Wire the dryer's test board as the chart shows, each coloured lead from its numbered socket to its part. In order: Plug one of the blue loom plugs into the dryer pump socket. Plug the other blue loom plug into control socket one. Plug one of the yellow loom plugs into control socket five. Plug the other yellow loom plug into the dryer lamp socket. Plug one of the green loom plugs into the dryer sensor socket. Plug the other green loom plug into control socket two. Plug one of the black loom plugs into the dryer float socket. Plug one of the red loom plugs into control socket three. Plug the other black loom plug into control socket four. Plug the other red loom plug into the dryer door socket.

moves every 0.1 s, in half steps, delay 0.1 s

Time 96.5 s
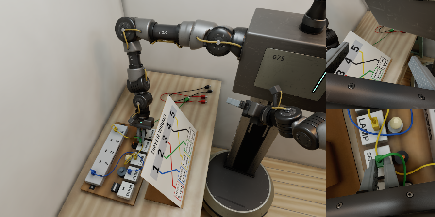C550 R459743403487589456404500530012e458628468 L563670393459550576582557507110e622603295

R510522506
R488518492
R466508481
R456500475
R453498475502500501500
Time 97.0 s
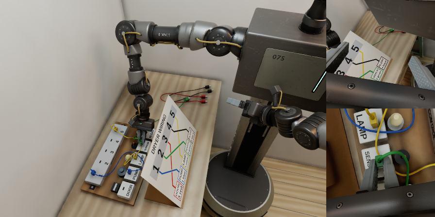C550 R457746401487589456404501529012e458631466 L563670393459550576582557507110e622603295

R456502475
R460500479
R488500492
R519498509
R535498520
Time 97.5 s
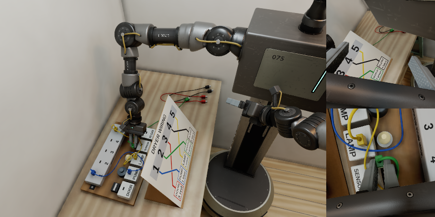C550 R449746397486589456404500530012e458632464 L562670393459550576582557507110e622603295

R537496521
R532498517
R524500512
R513506506
R503510503
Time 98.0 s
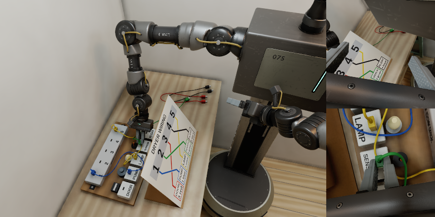C550 R457746402486589456404500530012e458631466 L563670393459550576582557507110e622603295

R503510500
R506510500
R504510498
R501512496
R501512496496500499500
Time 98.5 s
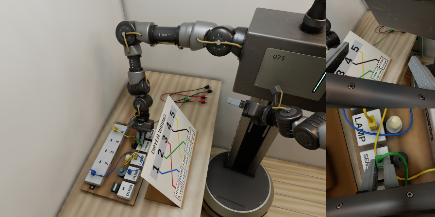C550 R457746401485589456405499530012e458631466 L563670393459550576582557507110e622603295

R501512498489500501500
R505512504483498504500
R505514507482498506500
R506516508487500502500
R506516508496500499500
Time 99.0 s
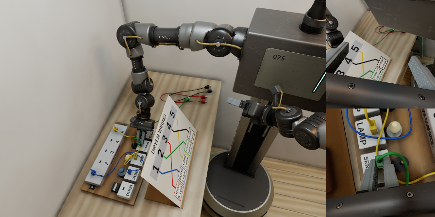C550 R456747401481580444405499530012e458634466 L563670393459550576582557507110e622603295

R506518508
hold
hold
hold
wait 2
R505500507510498495500
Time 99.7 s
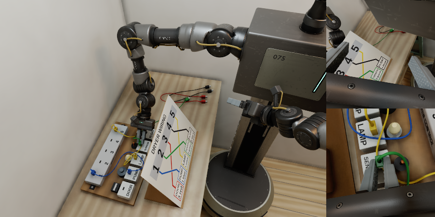C550 R456747401480579441405499530012e459635467 L563670393459550576582557507110e622603295

R505486507512498495500
R504484501514500493500
R503484497517500493500
R501486498518500494500
R501488498517500496500
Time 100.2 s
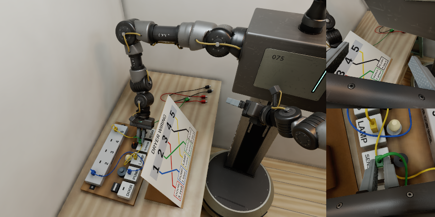C550 R457744402484585449405500530012e458630467 L562670393459550576582557507110e622603295

R500494500
hold
hold
hold
R488502492
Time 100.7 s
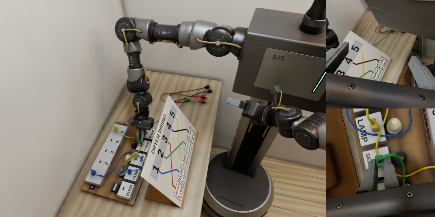C550 R457743402486589456405500530012e458628467 L563670393459550576582557507110e622603295

R476506485
R479516487501500498500
R491524495501498498500
R510518506500494500500
R525506514499488502500
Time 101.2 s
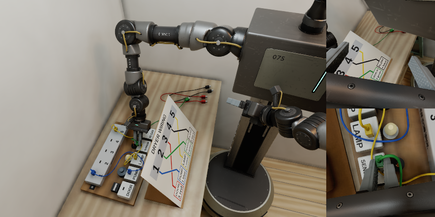C550 R453746400487589456404500529012e458631466 L563670393459550576582557507110e622603295

R534500519500484500500
R537500519501482498500
R540502521501482498500
R537506519501482498500
R531500516500484500500
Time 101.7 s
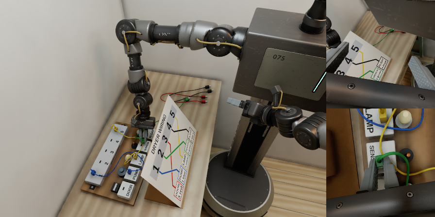C550 R461746404493589455401500516012e458630467 L563670393459550576582557507110e622603295

R529500515500486500500
R513498506500498500500
R491496495500510500500
R476494488500516500500
R472496486500516500500
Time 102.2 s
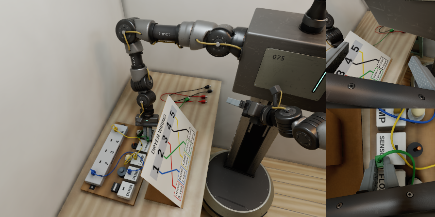C550 R466746406496589454400500510012e459629468 L563670393459550576582557507110e622603295

R473492485500516500500
R475490486500518500500
R476486488500518500500
R479484490500514500500
R488488492500508500500
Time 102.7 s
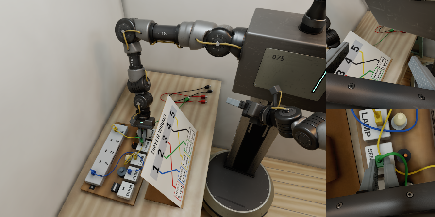C550 R459744403488589456403500526012e458629467 L563670393459550576582557507110e622603295

R494496498
hold
hold
hold
R513500488499492502500
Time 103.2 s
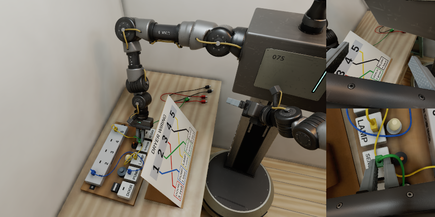C550 R457743402487589456404500530012e458628467 L563670393459550576582557507110e622603295

R522502477499486502500
R522512477499486502500
R514520483500488500500
R507520492
R497512497
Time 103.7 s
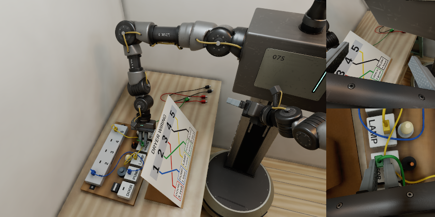C550 R461745398490588454402500520012e458632466 L563670393459550576582557507110e622603295

R486506504500506500500
R476500506500512500500
R465500507500514500500
R459502507500514500500
R459500507
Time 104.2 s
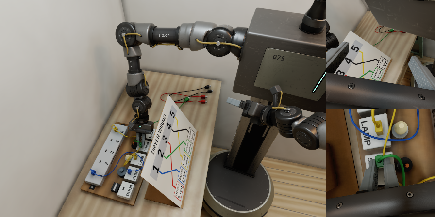C550 R456746398488588455403500526012e458633465 L563670393459550576582557507110e622603295

R460502510
R468506504
R477502502
hold
R500496500
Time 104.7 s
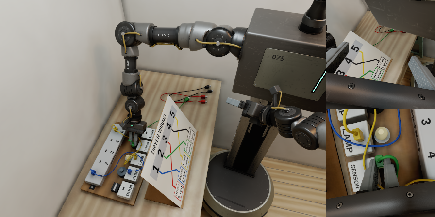C550 R447747400487588455404500529012e458632465 L562670393459550576582557507110e622603295

hold
hold
hold
R505488494
R515476486
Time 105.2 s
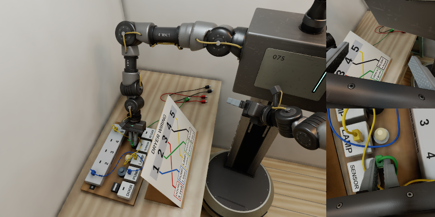C550 R447746400486588455404500529012e458632465 L563670393459550576582557507110e622603295

R534474473500496500500
R549482465500492500500
R550500464500488500500
R537514469500484500500
R521524479500488500500
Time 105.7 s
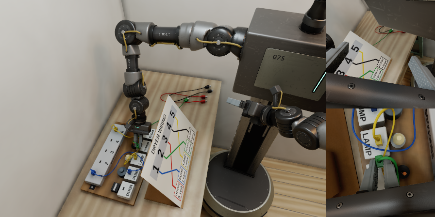C550 R456742393488588455403500525012e458632465 L563670393459550576582557507110e622603295

R505526491
R496520502500504500500
R488510505500508500500
R472508511502512501500
R456508515502514501500
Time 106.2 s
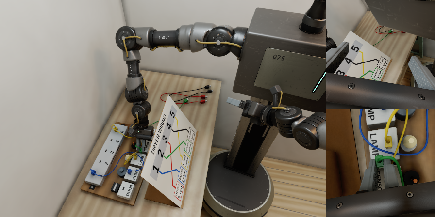C550 R458746390490588453402501522012e457636463 L563670393459550576582557507110e622603295

R443510517502512501500
R439512519502508501500
R439518521
R442522521
R453514512
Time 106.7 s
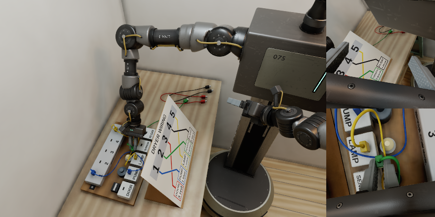C550 R446748394487588454404501529012e457635463 L563670393459550576582557507110e622603295

R461504511502502501500
R477500509
R489500504
R496500502
hold
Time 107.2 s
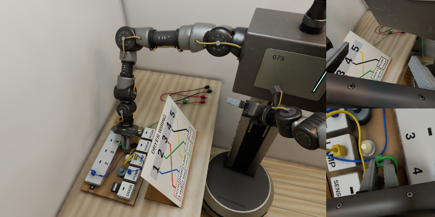C550 R438750397486588455405500530012e457637463 L563670393459550576582557507110e622603295

hold
hold
R506476511
R514456523
R530456526
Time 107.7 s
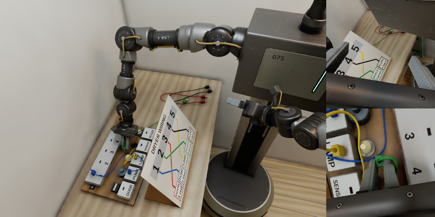C550 R437750397486588455405500530012e457635463 L563670393459550576582557507110e622603295

R546470524
R558484518
R565494511
R562502498
R552506492
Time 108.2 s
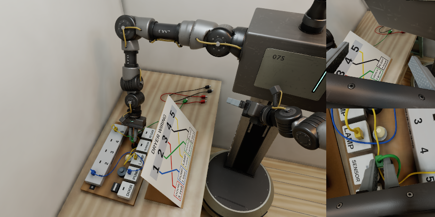C550 R450742403485588455405499530012e458626468 L563670393459550576582557507110e622603295

R532506493
R513502498
hold
hold
R500512500501498498500
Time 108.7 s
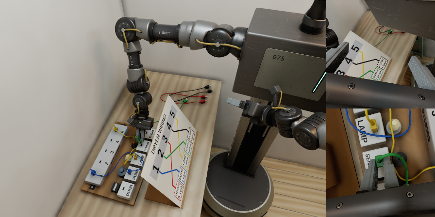C550 R457742402486588455405500530012e458628467 L563670393459550576582557507110e622603295

R500522500
R500524500
R500518500
R504510498
R504506498
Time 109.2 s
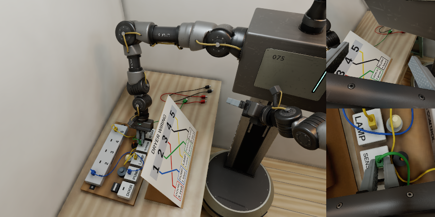C550 R457747402487589456404500529012e458632466 L563670393459550576582557507110e622603295

R503506497
R501506496
R500506494494500500500
R500506494487500502500
R500506497480500504500
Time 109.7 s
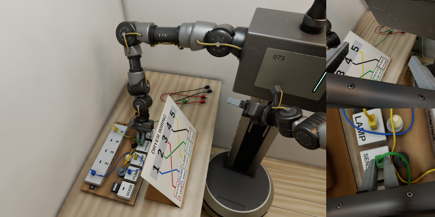C550 R457747401486589456404500529012e458632466 L563670393459550576582557507110e622603295

R501506498479500506500
R500508500485500505500
R500508500493500502500
hold
hold
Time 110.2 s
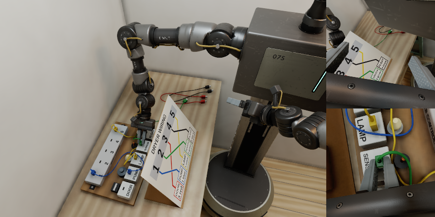C550 R457748402483580443404500529012e459635467 L563670393459550576582557507110e622603295

R500506500
hold
hold
R500512500
R500518500
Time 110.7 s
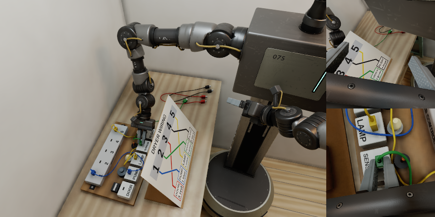C550 R457748402482580443404500529012e459635467 L563670393459550576582557507110e622603295

R500522500
R500526500
hold
R500518500
R500512500
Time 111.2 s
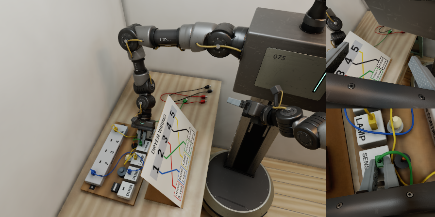C550 R457750402482579442404500529012e459637466 L563670393459550576582557507110e622603295

R500504500
R500500500
R500496500
hold
hold
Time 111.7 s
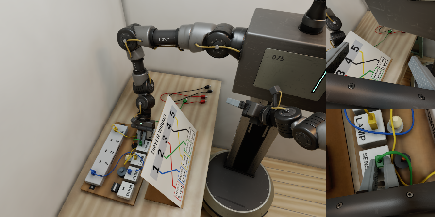C550 R457750402483580443404500529012e459636467 L563670393459550576582557507110e622603295

R500496500500500500510
R500496500500500500509
hold
hold
R502496501500500500508
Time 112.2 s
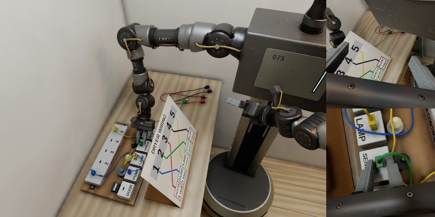C550 R457749402483581443404500529022e459636467 L563670393459550576582557507110e622603295

R502480513
R502462525
R501450533
R498444533499500502512
R491434535500500500500
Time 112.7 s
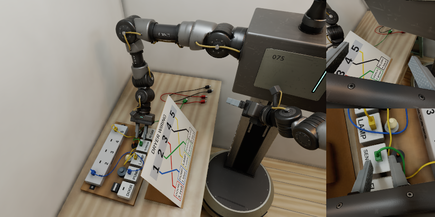C550 R457742406483581443404500529030e459629469 L563670393459550576582557507110e622603295

R487430539503500497500
R500456555516504490500
R518488574531510482500
R535522578541514474500
R547542577543516471500
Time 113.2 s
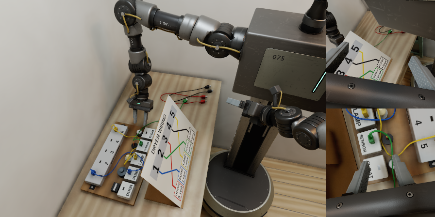C550 R458731422487589456406503534042e461610471 L563670393459550576582557507110e622603295

R552550577545516470500
R555546577545518470500
R558540577545518470500
R561534579545520470500
R565528580543520468500
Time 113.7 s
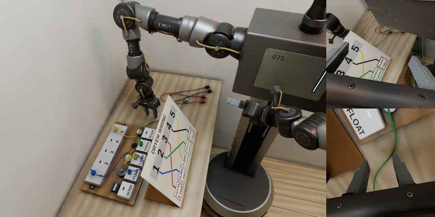C550 R472742441509599493415511551042e460613469 L563670393459550576582557507110e622603295

R567524579543520468538
R571522577543520468500
R576520577545518470500
R579514576545516470500
R585510576546514468500
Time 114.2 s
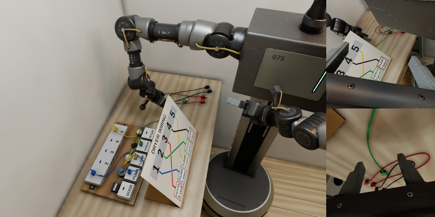C550 R490747461538589526429510569067e458626468 L563670393459550576582557507110e622603295

R586506575545512470500
R587504570543510471500
R574502556534506476500
R558502540524504481500e509554487
R531500522515502489500
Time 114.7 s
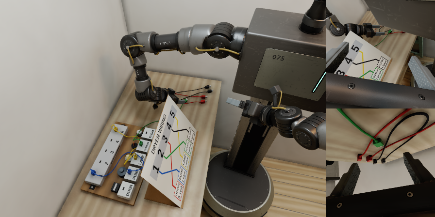C550 R511748478560564548437501577080e460645466 L563670393459550576582557507110e622603295

R512500505
R503500500
hold
R502504501500498500460
R509522508498494499460
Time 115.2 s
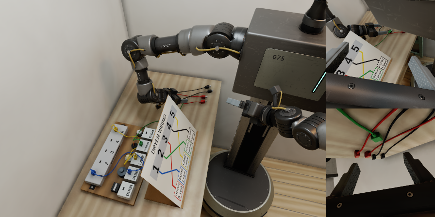C550 R514748480562560551437500578080e461649464 L563670393459550576582557507110e622603295

R518542513498488499460
R522550514500490500460
R519546514500494503500
R515540513
R514532512500498500500
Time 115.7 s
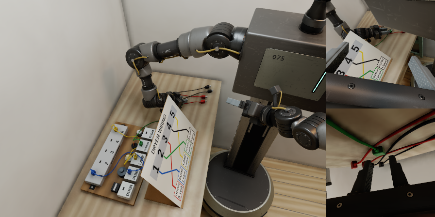C550 R518759483559560554432500573031e464659463 L563670393459550576582557507110e622603295

R508518507
hold
hold
R500500500499500502469
hold
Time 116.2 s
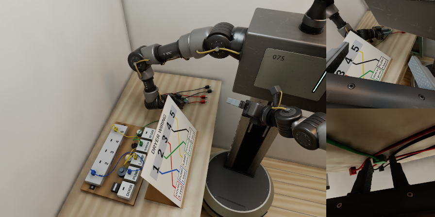C550 R519762484559560555432500573031e466663463 L563670393459550576582557507110e622603295

hold
hold
R498498499
R495482496
R492462491
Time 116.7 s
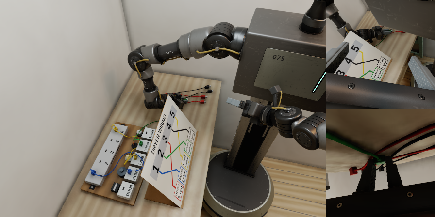C550 R519762484558560554432500573019e466662463 L563670393459550576582557507110e622603295

R491448489
R489446488
R492464493
hold
hold
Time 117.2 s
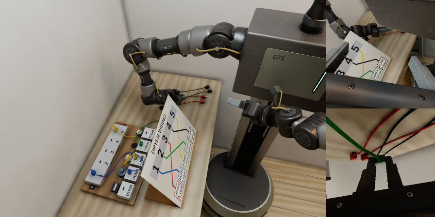C550 R517751482558561554432500573019e462653464 L563670393459550576582557507110e622603295

hold
R486484485500510500500
R472468471496520502500
R457452455495530503500
R451444447493536502500
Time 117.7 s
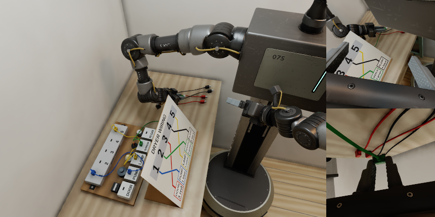C550 R513747478562562548439501579019e461648465 L563670393459550576582557507110e622603295

R443438440492538503500
R442438442493540505500
R438436441493540505500
R433436440492538506500
R425438440492536509500
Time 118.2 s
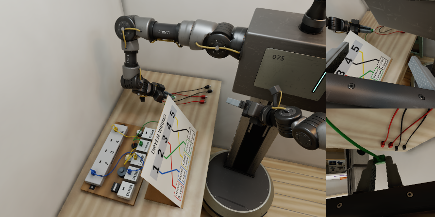C550 R499732465571566523466504594019e458626468 L563670393459550576582557507110e622603295

R418440442492532512500
R412446445493528515500
R408450450493522518500
R407456454491516519500
R405460457492512522500
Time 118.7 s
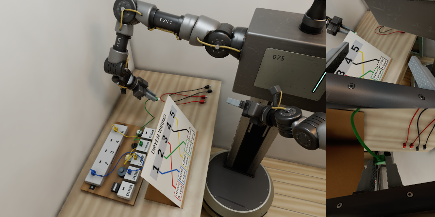C550 R475716449564576498492508599019e460609470 L563670393459550576582557507110e622603295

R405466460493508523500
R405470460493504526500
R406474453494502529500
R409476443494502532500
R418478427491502535500
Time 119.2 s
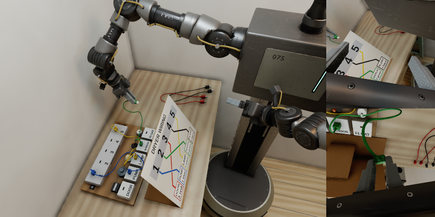C550 R452708439548587491495513599019e461604470 L563670393459550576582557507110e622603295

R425482412491502537500
R436486400491502537500
R445490392493504539500
R454494389494504537500
R459498385494504537500
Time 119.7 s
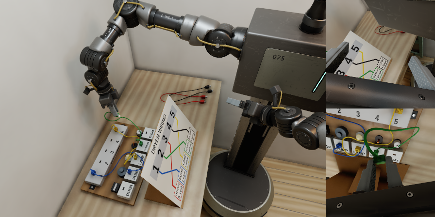C550 R432704413514598484492517598019e460608468 L563670393459550576582557507110e622603295

R463504386494506537500
R464510389496508539500
R464520401496510539500e490612441
R467530413497514537500e493574441
R471546435500518537500
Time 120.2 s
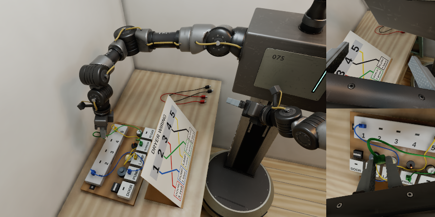C550 R422707386481596480493519598019e455635457 L563670393459550576582557507110e622603295

R476560458501522535500
R479574482501526533500
R480582499502528528500
R479580509503530527500
R478576510507530525500
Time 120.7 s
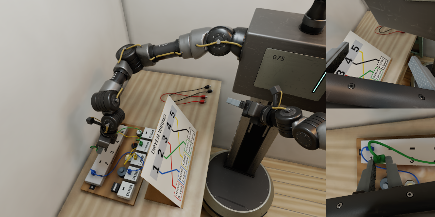C550 R415724379451587490510517598019e456650447 L563670393459550576582557507110e622603295

R475564507507528522500e526572467
R476558503507526519500e530574471
R482556506504518514500e528560482
R488552505503510508500e519540493
R495534506e511522499
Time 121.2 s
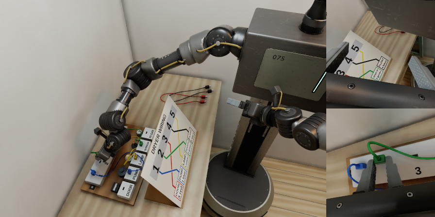C550 R409739380438578506528516595019e463667439 L563670393459550576582557507110e622603295

hold
R502502501
hold
hold
hold
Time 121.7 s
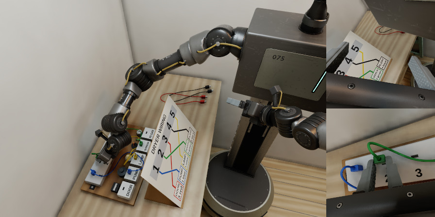C550 R409742380437577507529515594019e464670439 L563670393459550576582557507110e622603295

R501502498
hold
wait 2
R501510498
R503520500498500499500
R503522500
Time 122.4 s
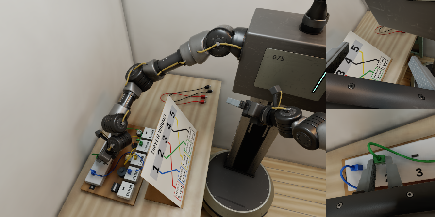C550 R409743380437577507529515594019e464671439 L563670393459550576582557507110e622603295

R500516500
R499512502
R497506503
R498508506500500500500
R499508507
